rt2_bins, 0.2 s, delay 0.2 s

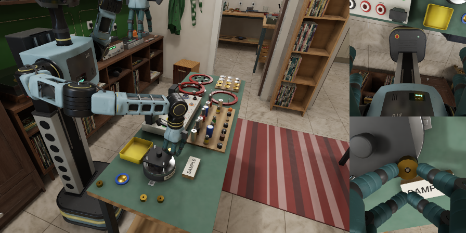R 601 -216 103, 0 0 -100, 40 92 0, 17, tips 19 -17 130, 19 17 131, -19 5 127, -19 -6 127. L 412 0 510, 0 0 -100, 0 -100 0, 112, tips 19 66 131, 19 -66 131, -19 -66 131, -19 66 131. Base. Camera 702 -811 680, -14 82 -56, 98 19 3

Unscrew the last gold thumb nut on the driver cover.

0 126 134 128 128 127 217 250 128 127 128 128 129 128 128 129 129 128 127 128 128 128 128 128 128 128 0 128 128 128 128 128 128 128 128 128 128 128 128 128 128 128
